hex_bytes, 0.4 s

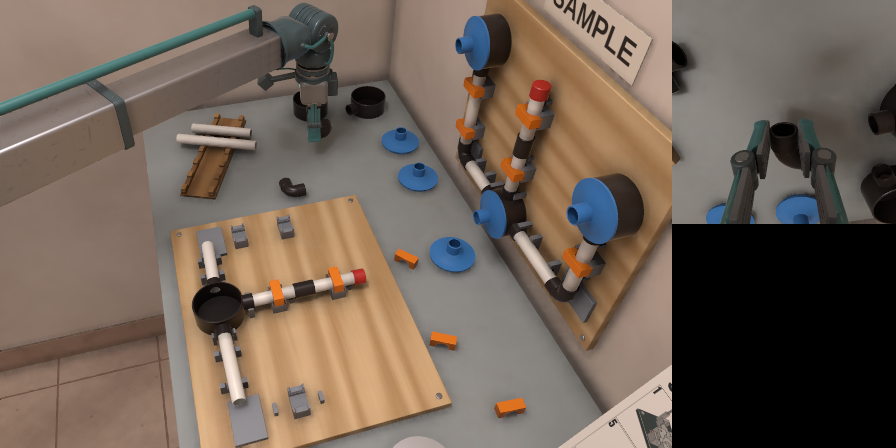R -37 747 989, -1 100 1, -10 -1 100, 24. Base. Camera 1662, 1 72 69, 100 -1 0

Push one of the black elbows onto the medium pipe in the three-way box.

9052B178E8127F7B17DD4800800800
